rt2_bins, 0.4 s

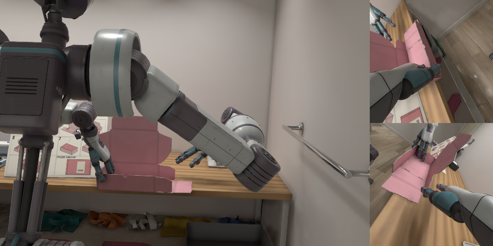R 627 -465 855, 9 -7 -99, 25 97 -5, 59, tips 89 108 107, 47 181 115, 8 194 120. L 497 20 858, 19 49 -85, -27 86 44, 29, tips 89 -108 107, 43 -152 141, 8 -162 149. Base. Camera -930 -379 1329, 98 1 -17, 2 -100 3

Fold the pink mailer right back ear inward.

0 129 143 103 109 121 143 127 128 128 128 128 128 128 128 128 128 128 128 128 128 128 128 193 128 128 128 128 128 128 128 128 128 128 128 128
